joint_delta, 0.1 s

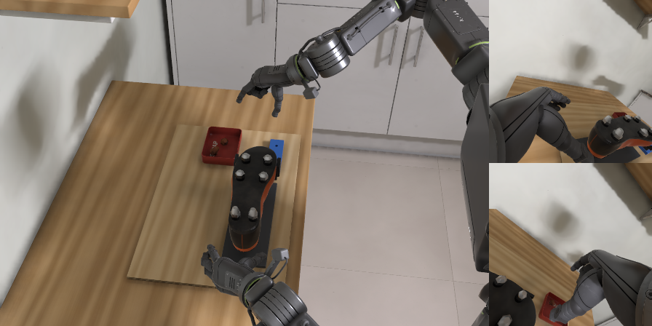R joints 122 68 -125 125 44 -59 79, 536 -275 264, 28 -2 -96, 96 -10 28, 48, tips 13 -2 104, 13 81 105, 5 36 62, -9 34 55, -18 33 50. L joints 22 34 -26 110 62 -46 53, 533 69 178, 0 -88 -47, -100 0 0, 81, tips 12 10 103, 18 -89 104, 3 -90 106, -11 -90 102, -23 -86 87. Torso joints 715. Base. Camera 408 816 1118, 10 -72 -68, -99 -14 0

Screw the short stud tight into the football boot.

done
